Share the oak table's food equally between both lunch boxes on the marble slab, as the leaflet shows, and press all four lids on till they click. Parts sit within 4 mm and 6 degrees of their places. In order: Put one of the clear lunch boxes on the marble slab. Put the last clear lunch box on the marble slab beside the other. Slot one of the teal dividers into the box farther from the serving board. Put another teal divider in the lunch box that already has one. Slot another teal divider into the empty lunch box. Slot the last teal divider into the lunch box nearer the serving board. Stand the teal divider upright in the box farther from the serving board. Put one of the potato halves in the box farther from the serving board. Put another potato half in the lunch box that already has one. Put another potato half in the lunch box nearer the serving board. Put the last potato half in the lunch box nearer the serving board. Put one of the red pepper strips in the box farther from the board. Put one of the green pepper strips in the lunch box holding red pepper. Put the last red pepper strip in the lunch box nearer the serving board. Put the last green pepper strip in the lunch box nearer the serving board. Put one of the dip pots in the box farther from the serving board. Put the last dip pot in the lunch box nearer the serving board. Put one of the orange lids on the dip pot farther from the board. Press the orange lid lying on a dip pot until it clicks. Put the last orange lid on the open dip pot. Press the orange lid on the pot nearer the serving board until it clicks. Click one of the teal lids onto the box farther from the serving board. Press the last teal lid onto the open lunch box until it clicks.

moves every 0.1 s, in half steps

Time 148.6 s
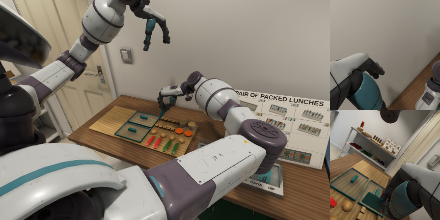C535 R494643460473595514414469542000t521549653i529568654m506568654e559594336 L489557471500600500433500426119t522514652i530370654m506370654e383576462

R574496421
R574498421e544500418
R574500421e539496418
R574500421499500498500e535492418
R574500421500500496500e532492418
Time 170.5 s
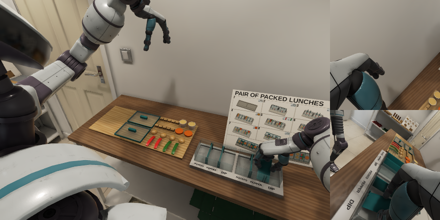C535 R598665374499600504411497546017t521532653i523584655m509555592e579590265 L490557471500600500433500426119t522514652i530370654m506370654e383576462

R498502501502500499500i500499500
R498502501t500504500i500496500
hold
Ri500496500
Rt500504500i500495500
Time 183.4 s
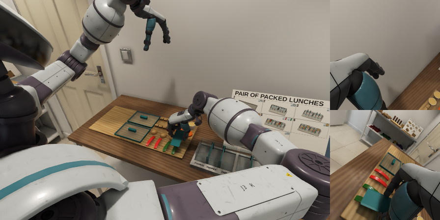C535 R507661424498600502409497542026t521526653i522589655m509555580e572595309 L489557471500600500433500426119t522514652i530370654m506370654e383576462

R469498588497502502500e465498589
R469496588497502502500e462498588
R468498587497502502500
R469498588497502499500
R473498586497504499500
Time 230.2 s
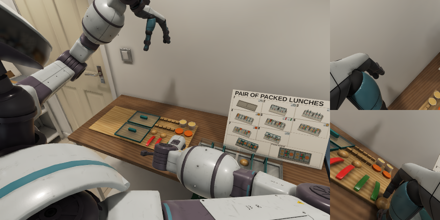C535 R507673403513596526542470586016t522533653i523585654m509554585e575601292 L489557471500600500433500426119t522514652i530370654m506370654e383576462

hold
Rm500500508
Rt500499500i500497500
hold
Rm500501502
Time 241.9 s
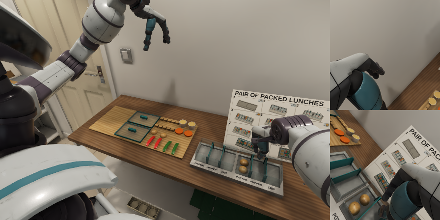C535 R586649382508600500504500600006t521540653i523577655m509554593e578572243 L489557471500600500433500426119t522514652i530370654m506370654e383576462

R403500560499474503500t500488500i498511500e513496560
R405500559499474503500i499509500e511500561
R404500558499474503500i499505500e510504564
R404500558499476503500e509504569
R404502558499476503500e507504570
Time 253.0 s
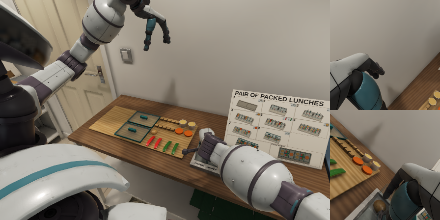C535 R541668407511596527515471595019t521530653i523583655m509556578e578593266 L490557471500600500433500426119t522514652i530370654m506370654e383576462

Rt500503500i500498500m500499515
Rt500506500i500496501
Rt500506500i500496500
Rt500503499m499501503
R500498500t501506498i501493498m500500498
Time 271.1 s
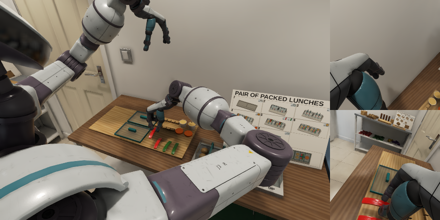C535 R481652432488597480416501555002t521542654i524574656m509555584e561599330 L489558471500600500433500426119t522514652i530370654m506370654e383576462

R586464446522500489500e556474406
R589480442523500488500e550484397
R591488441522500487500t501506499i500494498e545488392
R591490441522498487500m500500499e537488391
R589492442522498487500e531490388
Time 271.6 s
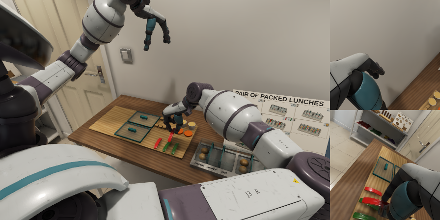C535 R502647419499600499417499555002t521542654i524573655m509554585e574594303 L490557471500600500433500426119t522514652i530370654m506370654e383576462

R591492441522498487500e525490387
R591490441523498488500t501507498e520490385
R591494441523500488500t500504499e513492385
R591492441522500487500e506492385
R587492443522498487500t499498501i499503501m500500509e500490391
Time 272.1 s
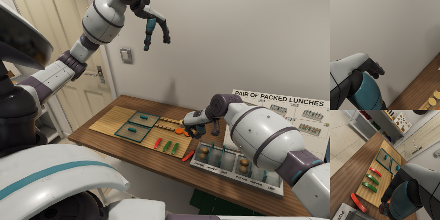C535 R527644405510597521416497554000t522548652i525568654m509554584e579592272 L490557471500600500433500426119t522514652i530370654m506370654e383576462

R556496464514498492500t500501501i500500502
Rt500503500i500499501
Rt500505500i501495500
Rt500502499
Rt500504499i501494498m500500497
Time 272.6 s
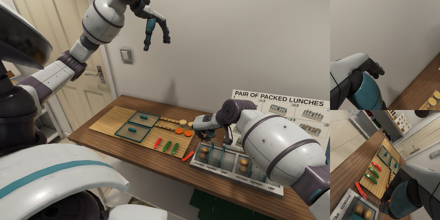C535 R536643399514595529415497553000t522549653i525567655m509554593e579591263 L489557471500600500433500426119t522514652i530370654m506370654e383576462

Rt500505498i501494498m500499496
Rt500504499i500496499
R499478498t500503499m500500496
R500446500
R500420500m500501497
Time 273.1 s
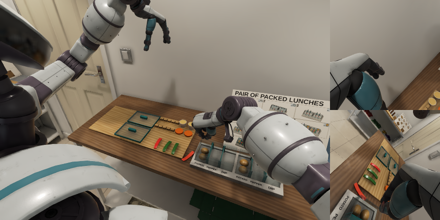C535 R537638399515595529415497553000t521549653i525566655m509554587e579589263 L490557471500600500433500426119t522514652i530370654m506370654e383576462

R500412500e506464506
R498408501500504500500e506460506
R498410501500508500500i500498499e506460506
R489438502498526501500t500496501i500505501m500500501
R480476505498548501500t500477502i498524502m500500504
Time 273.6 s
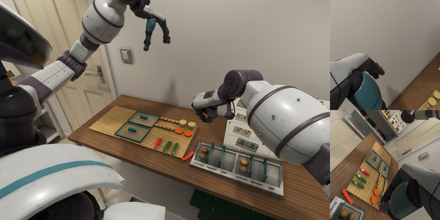C535 R536616399517595527420497560000t521549653i525567655m509555586e580580264 L490558471500600500433500426119t522514652i530370654m506370654e383576462

R475510508500560500500t500462501i497540500m500500507
R473534509500564500500t500460499i497533499
R473546509500566500500i498526497
R474550511502566499500
R475550513502566499500i500507499
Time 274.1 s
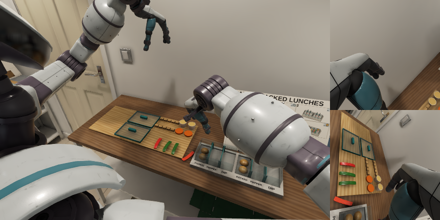C535 R530624401528595512466498594056t521505653i521610655m509555593e580582270 L489557471500600500433500426119t522514652i530370654m506370654e383576462

R474550511501566497500e492536577
R476550510501566497500e488538589
R474550511499566498500e482544595
R476556510499566498500e475552602
R477558512499566498500e468552603
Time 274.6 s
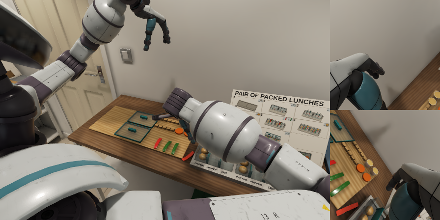C535 R524637403530595494526498597059t521504653i522612654m509555593e577593292 L489557471500600500433500426119t522514652i530370654m506370654e383575462

R476572510499566498500e462562600
R478576511499564498500e455566592
R482582509498556497500e454566572
R484584505498544497500e458564551
R489580502499526498500e469552526
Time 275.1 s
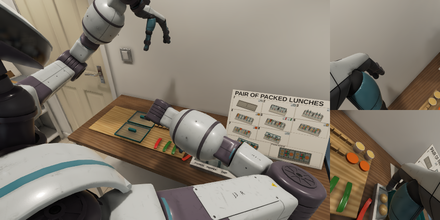C535 R519656404522595480571498571059t521504653i522612654m509555593e566609312 L489557471500600500433500426119t522514652i530370654m506370654e383575462

R495578499499512498500e481542507
R500552500
R500522500
hold
R497502499
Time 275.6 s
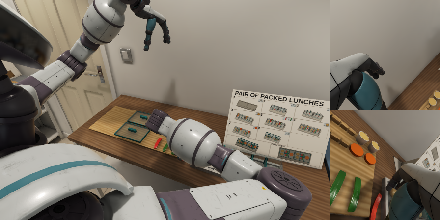C535 R518667404522595478575498567059t521504653i522612654m509555593e564615312 L490557471500600500433500426119t522514652i530370654m506370654e383576462

hold
hold
R500512500
R500522500
R500526500
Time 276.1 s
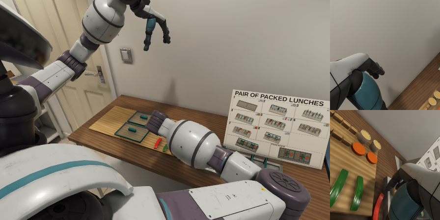C535 R518670404522595478574498567059t521504653i522612654m509555593e563617312 L490557471500600500433500426119t522514652i530370654m506370654e383576462

R500522500
R500522500
R500522500
R500514500
hold
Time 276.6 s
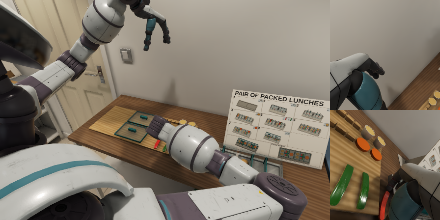C535 R518675404522595478575498567059t521504653i522612654m509555593e562619311 L489557471500600500433500426119t522514652i530370654m506370654e383576462

hold
Rt501506500i500495500
Rt501507500i500494500
Ri500494500
Rt501507500i500494500
Rt501502500i500498500
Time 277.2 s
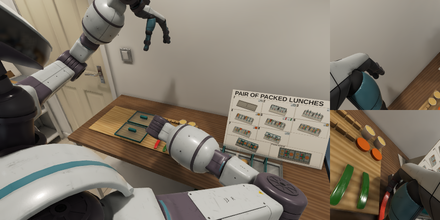C535 R517675404522595478574498567052t521508653i522606654m509555593e562619311 L489557471500600500433500426119t522514652i530370654m506370654e383576462

Rt501505501i500496501m500500498
Rm500500496
Rt501506500i500495500
Rm500500496
Rm500500497
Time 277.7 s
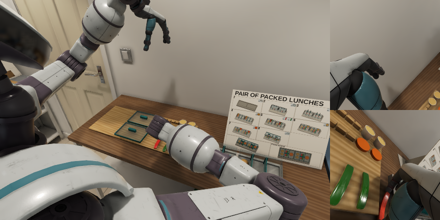C535 R517675404522595478574498567050t521509653i521604655m509555588e562619311 L489557471500600500433500426119t522514652i530370654m506370654e383576462

Rm500500497
R500498500
R500490500
R500484500e507486503
R500482500
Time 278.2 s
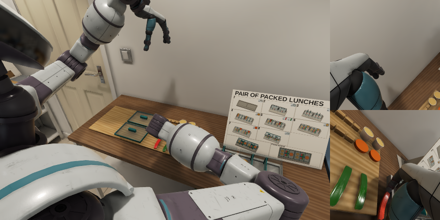C535 R518672404522595479574498567050t521509653i521605654m509555586e563618312 L490557471500600500433500426119t522514652i530370654m506370654e383576462

R500482500
R500484500
R500486500
hold
hold
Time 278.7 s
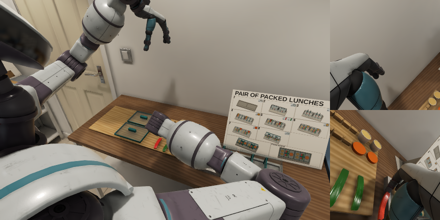C535 R517670404522595478574498567050t521509653i521605654m509555586e563616312 L490557471500600500433500426119t522514652i530370654m506370654e383576462

Rt499505500
hold
R500490500
R500472500
R494462506506498506500
R485466514513494513500
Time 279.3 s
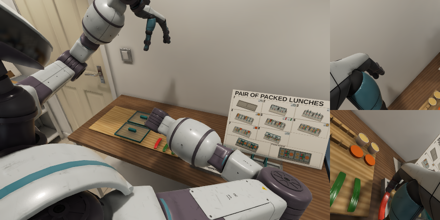C535 R517665405521596480574498567050t520509653i521605654m509555586e564615312 L489557471500600500433500426119t522514652i530370654m506370654e383576462

R473478521520492521500e507502477
R465490528527490526500e506512466
R462500534529488529500e504524456
R461506535531488533500e501532451
R461506535532488534500e500532449
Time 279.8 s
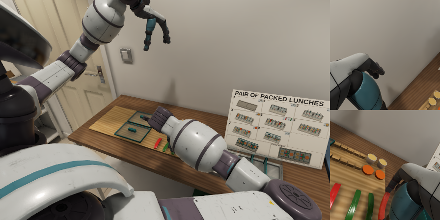C535 R507662414499600503568499573050t520509653i521605654m509555586e565619304 L489557471500600500433500426119t522514652i530370654m506370654e383576462

R461506535531488535500
R462506537531488535500
R463508536531488535500
R462510537529488536500
R460510538527488537500e487536463
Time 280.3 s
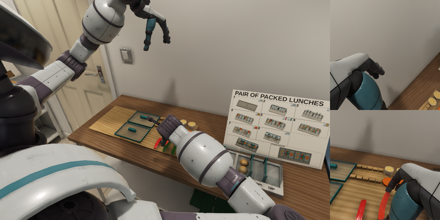C535 R495664424468591525560499580050t520509653i521605654m509555586e563628293 L490557471500600500433500426119t522514652i530370654m506370654e383576462

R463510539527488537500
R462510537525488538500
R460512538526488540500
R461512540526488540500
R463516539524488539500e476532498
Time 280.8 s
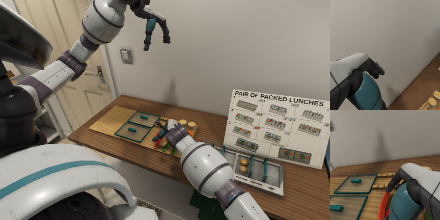C535 R483665435437568537550499586050t520509653i521605654m509555586e557638288 L490557471500600500433500426119t522514652i530370654m506370654e383576462

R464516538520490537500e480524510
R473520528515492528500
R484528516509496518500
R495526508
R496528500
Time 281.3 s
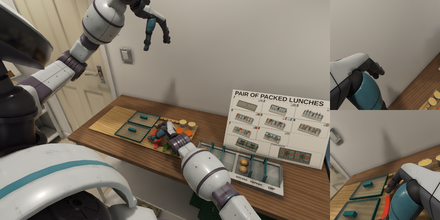C535 R477669441422549539545500589045t520513653i521602654m509555586e554642291 L490557471500600500433500426119t522514652i530370654m506370654e383576462

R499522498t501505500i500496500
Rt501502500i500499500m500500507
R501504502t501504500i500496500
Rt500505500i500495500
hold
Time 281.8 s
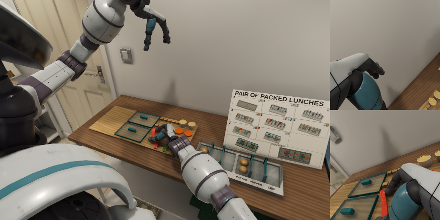C535 R477672441422549539545500589038t521518653i521597654m509554592e553643290 L490557471500600500433500426119t522514652i530370654m506370654e383576462

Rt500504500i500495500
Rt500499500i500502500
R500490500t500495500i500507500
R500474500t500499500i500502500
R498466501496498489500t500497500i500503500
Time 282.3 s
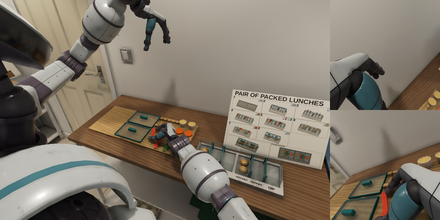C535 R477670441422549539545500589039t521517653i521599655m509555592e553643290 L490557471500600500433500426119t522514652i530370654m506370654e383576462

R495468503488494472500t500495500i500504500
R492474507481490460500t500491500i500509500
R491484508479488454500t500489500i500511500e531426575
R492492510479488450500t500491500i500509500
R491492508478486448500i500506500
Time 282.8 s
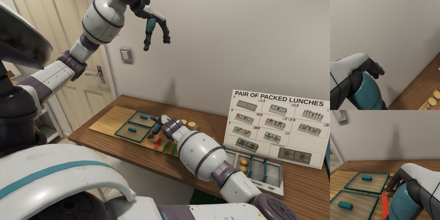C535 R476666442441577525538499593054t521507653i521609655m509555592e559629305 L490557471500600500433500426119t522514652i530370654m506370654e383576462

R490492506480486447500
R488492507482488446500e495430594
R488496507484488446500e488432596
R488494507484488446500
R487498505484488446500
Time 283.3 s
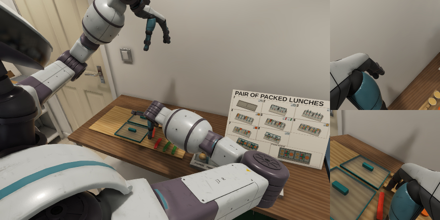C535 R475666443482598507526498596058t521505653i521612655m509555592e558612328 L489557471500600500433500426119t522514652i530370654m506370654e383576462

R486496508486486445500
R485498507488486444500e457440591
R484500505489488443500e451442590
R484500505490488445500e444448585
R484504505490488445500e441456580
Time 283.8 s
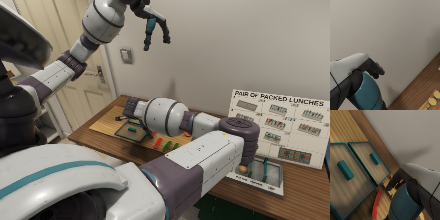C535 R474665444531595497514498599058t521505653i521612655m509555592e547598351 L489557471500600500433500426119t522514652i530370654m506370654e383576462

R486504504492488444500e436458576
R486506504495488445500e433464571
R490502503497490460500e451474550
R494502501
hold
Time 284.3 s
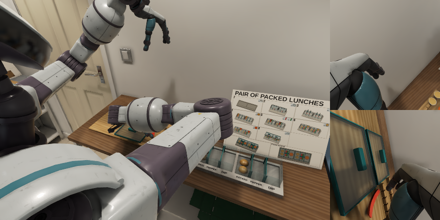C535 R472665445564577498505498600058t521505653i521612655m509555592e534590365 L489558471500600500433500426119t522514652i530370654m506370654e383576462

R500500500500500500500
hold
R498506504498502508500
R500512512493504520500
R503520510493504520500
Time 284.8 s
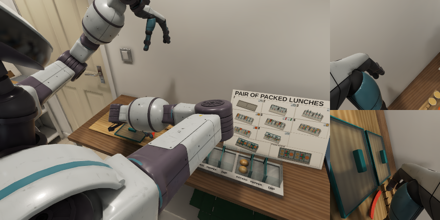C535 R472666445559580495507501600058t521505653i521612655m509555592e535592364 L489557471500600500433500426119t522514652i530370654m506370654e383576462

R505522504
R500522500
R498522501500500500500
R498516501
hold
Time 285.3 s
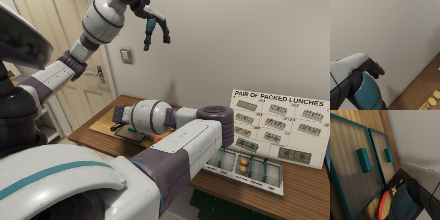C535 R472672446556583493508503600058t521505653i521612655m509555592e535596362 L489557471500600500433500426119t522514652i530370654m506370654e383576462

hold
Rt500503500i500499500
Rt500507500i500496500
Rt500508500i500495500
Ri500495500
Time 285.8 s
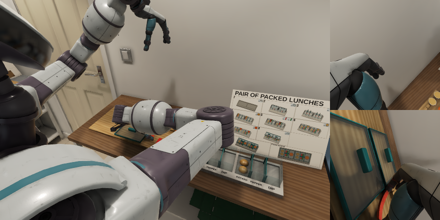C535 R472672446556583494508502600051t521510653i521609654m509555592e535596362 L490557471500600500433500426119t522514652i530370654m506370654e383576462

Rt500505500i501495500
Rt500502500i501497500m500500499
Rm500500498
Rm500500497
Rm500500497
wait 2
R505494497502506522500e527504475
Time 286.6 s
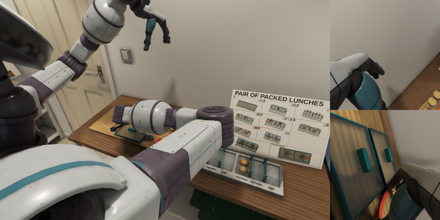C535 R472672446555584494508502600050t521511653i521608654m509555589e535596362 L489557471500600500433500426119t522514652i530370654m506370654e383576462

R510490494505510544500
R516490492508512551500
R517496490509512553500
R516496492510514555500e556542418
R514500492511514554500e549544415
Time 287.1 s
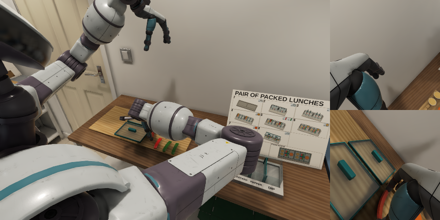C535 R474671444511599496519502598050t521511653i521608654m509555589e549604345 L490557471500600500433500426119t522514652i530370654m506370654e383576462

R514502492513514553500e544550410
R513504490515514552500
R514504489515514552500
R514504489517514552500
R513504487519514551500e517560404
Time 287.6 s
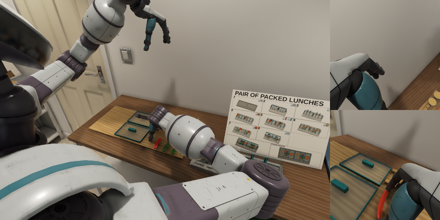C535 R475671442466593510530500595050t521511653i521608654m509555589e558619322 L490557471500600500433500426119t522514652i530370654m506370654e383576462

R512506488521514550500e509560406
R510508489521514550500
R510514489521514550500
R509516488523516549500
R509516488523516547500t501502500i500499500m500500499
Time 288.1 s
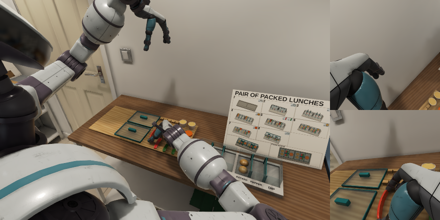C535 R476672441433567532542499591050t522511653i521608654m509555589e557635299 L490557471500600500433500426119t522514652i530370654m506370654e383576462

R507512491516510530500t500501500m500500499
Rt499500500i500501500m500500501
Rt498498500m500500501
Ri500501500
Rt499498500i500501500
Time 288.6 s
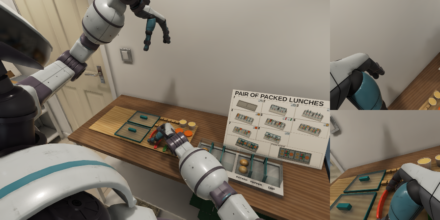C535 R477673440428559537545499589051t523510653i521609654m509555589e554641292 L489557471500600500433500426119t522514652i530370654m506370654e383576462

Rt498496500i500503500
Rt498492500i500504500m500500501
Rt497491500i500503500m500500502
Rt497492500i500500501m500500503
hold
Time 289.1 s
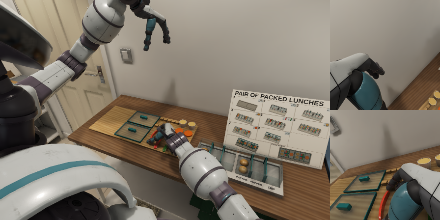C535 R477673440428559537545499589061t523503653i521613655m509555591e554642292 L489557471500600500433500426119t522514652i530370654m506370654e383576462

Rt496497500i500499500
Rm500500501
hold
Rt496499499
R500502500500500496500t495500499
R497494502490500480500e507484524
R495486503483500464500
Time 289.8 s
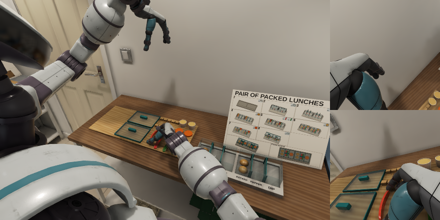C535 R476673440431563535545500589060t522502653i521612654m509555593e554641294 L490557470500600500433500426119t522514652i530370654m506370654e383576462

R493484504478500452500t495501499
R491490505477500451500t501501500e507454582
R491494505476500452500t502502500e503450591
R490494506476500452500t503501501e493450597
R490494506475500450500e484450603
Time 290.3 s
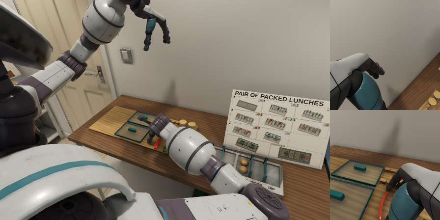C535 R476672441464591520545498589059t520504653i521612654m509555593e555630314 L490557471500600500433500426119t522514652i530370654m506370654e383576462

R490494506475500450500e477448605
R490498506475500450500e469450607
R488498507475500450500e462450607
R488498507475500450500e453450605
R488498507475502450500e444452601
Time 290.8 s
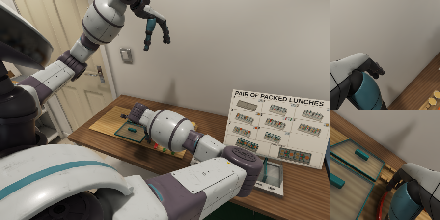C535 R475671441506600499545498589059t521504653i521612654m509555593e547618340 L490557471500600500433500426119t522514652i530370654m506370654e383576462

R490502506475502450500e438456595
R490504506473500451500e433460591
R490508506474500453500e428464585
R490512506476500456500e428472574
R493508504484500470500
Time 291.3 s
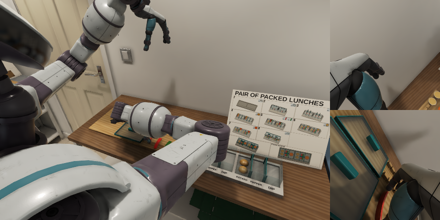C535 R475672442546586478545498589059t521504653i521612654m509555593e530608361 L489557471500600500433500426119t522514652i530370654m506370654e383576462

hold
Rt501501500
hold
Rt501501500i500498500
Rt501500500i500499500
